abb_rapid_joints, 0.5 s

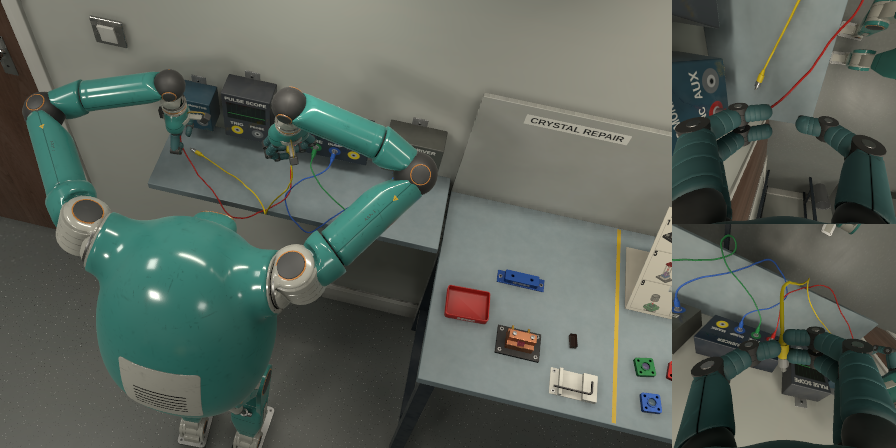R joints 108 66 -50 123 112 -103 -30, 343 -130 284, 22 6 -97, -44 89 -4, 3, tips 0 -11 128, 12 7 130, -12 9 131. L joints 86 62 -55 116 93 -100 78, 417 172 133, 9 2 -100, -99 -9 -9, 23, tips 0 20 130, 12 -19 131, -12 -19 131. Torso joints 477. Base. Camera -661 -397 1650, 52 7 -85, 23 -97 6
T_ROB_R: MoveAbsJ [108.4,65.9,-49.8,122.8,112.4,-102.8,-29.7], vmax, fine, tool0;
T_ROB_R: g_MoveTo 2.5;
T_ROB_R: Set_thumb [0.0,-11.3,128.5];
T_ROB_R: Set_index [11.5,7.2,129.6];
T_ROB_R: Set_middle [-11.5,9.4,130.6];
T_ROB_L: MoveAbsJ [86.3,62.2,-55.2,116.4,92.8,-100.3,77.9], vmax, fine, tool0;
T_ROB_L: g_MoveTo 22.6;
T_ROB_L: Set_thumb [0.0,20.3,129.7];
T_ROB_L: Set_index [11.5,-19.4,130.6];
T_ROB_L: Set_middle [-11.5,-19.4,130.6];
Set_torso [476.7];
Set_base [0.0,0.0,0.0];

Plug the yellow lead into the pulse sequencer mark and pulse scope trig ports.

T_ROB_R: MoveAbsJ [103.1,89.3,-45.0,128.7,117.0,-102.7,-25.9], vmax, fine, tool0;
T_ROB_R: g_MoveTo 0.0;
T_ROB_R: Set_thumb [0.0,10.7,111.2];
T_ROB_R: Set_index [11.5,-11.4,117.0];
T_ROB_R: Set_middle [-11.5,-11.4,117.2];
T_ROB_L: MoveAbsJ [91.2,46.5,-58.6,104.9,93.9,-101.8,91.8], vmax, fine, tool0;
T_ROB_L: g_MoveTo 22.7;
T_ROB_L: Set_thumb [0.0,20.4,129.6];
T_ROB_L: Set_index [11.5,-19.5,130.5];
T_ROB_L: Set_middle [-11.5,-19.5,130.5];
